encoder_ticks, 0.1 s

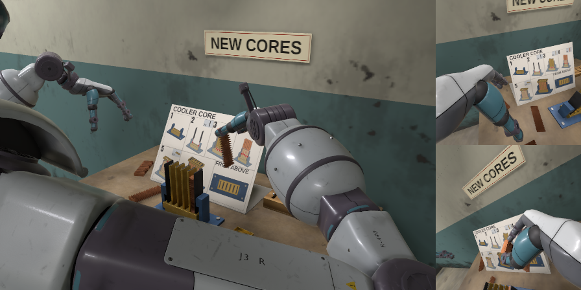R joints 84 61 -52 119 72 -36 80, 720 -103 290, 3 89 -46, 100 -5 -2, 19, tips 21 31 153, 22 86 154, 9 56 79. L joints 55 61 -6 119 73 -78 41, 663 334 254, 0 -42 -91, -100 0 0, 119, tips 21 14 152, 30 -130 154, 6 -130 154. Torso joints 415. Base. Camera -35 -603 612, 76 53 -38, 57 -82 -1
2998,2744,1455,3403,2872,1643,2957,19,21,31,153,22,86,154,9,56,79,2675,2745,1983,3407,2882,1161,2518,119,21,14,152,30,-130,154,6,-130,154,415,0,0,2048

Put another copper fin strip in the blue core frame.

2950,2741,1474,3468,2807,1718,3061,4,22,48,149,24,70,151,9,56,79,2675,2745,1982,3407,2882,1161,2518,119,21,13,152,30,-130,154,6,-130,154,415,0,0,2048
